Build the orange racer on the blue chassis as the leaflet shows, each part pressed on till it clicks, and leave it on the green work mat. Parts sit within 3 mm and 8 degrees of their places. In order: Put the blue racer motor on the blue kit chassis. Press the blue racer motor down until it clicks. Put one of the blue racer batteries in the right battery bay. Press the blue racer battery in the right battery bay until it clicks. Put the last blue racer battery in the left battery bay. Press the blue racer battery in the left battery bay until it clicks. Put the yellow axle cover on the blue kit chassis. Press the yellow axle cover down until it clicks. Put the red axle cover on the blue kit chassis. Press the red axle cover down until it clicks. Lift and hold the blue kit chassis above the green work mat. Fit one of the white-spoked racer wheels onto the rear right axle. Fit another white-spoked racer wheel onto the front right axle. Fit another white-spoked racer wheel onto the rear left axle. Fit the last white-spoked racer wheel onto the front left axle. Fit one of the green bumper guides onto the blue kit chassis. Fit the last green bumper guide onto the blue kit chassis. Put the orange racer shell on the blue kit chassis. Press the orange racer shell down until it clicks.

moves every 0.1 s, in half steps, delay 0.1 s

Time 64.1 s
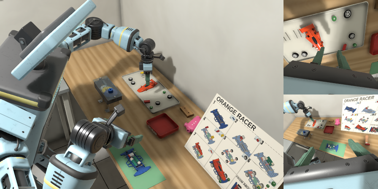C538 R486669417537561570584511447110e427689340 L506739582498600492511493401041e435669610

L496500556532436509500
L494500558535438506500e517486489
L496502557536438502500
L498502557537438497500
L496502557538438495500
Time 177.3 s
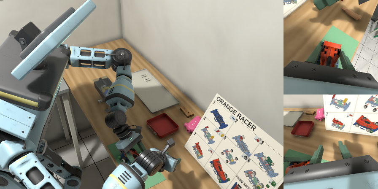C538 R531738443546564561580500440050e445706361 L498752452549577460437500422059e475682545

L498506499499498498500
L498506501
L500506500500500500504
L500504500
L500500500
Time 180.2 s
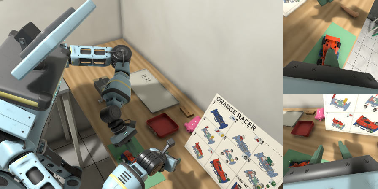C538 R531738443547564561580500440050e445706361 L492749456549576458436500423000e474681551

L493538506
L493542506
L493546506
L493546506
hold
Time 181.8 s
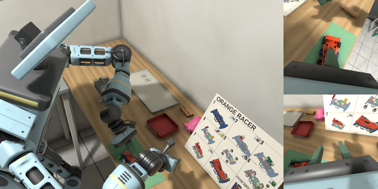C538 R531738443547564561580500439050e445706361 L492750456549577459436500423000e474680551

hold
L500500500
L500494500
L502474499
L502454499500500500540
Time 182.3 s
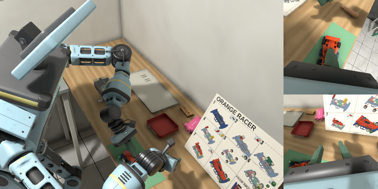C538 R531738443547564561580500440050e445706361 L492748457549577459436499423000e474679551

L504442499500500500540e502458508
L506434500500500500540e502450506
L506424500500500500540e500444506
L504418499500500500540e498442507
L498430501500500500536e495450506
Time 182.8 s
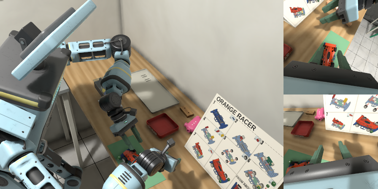C538 R531738443546564561580500440050e445707361 L493730456549577459436499423051e474668552

L492452502
L494474502
L498494501
hold
hold
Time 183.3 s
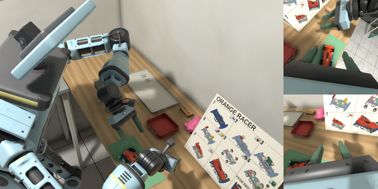C538 R531738443546564561580500440050e445706361 L492721457549577459436499423079e474660554

hold
hold
hold
hold
hold
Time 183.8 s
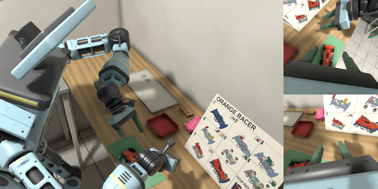C538 R531738443547564561580500440050e445706361 L492721457549577459436499423079e474660554

hold
hold
hold
hold
hold
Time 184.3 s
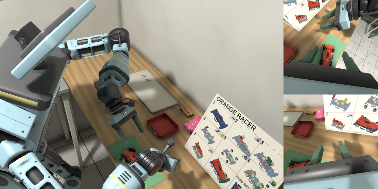C538 R531738443547564561580500440050e445706361 L492721457549577459436499423079e474660554

done
